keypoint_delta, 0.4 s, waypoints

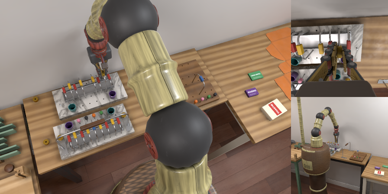R -118 885 572, 1 100 0, 92 -1 40, 11. Base. Camera 1005, 9 89 45, 99 -10 0

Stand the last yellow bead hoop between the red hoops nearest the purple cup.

R500503500509499504489500496 B500500500
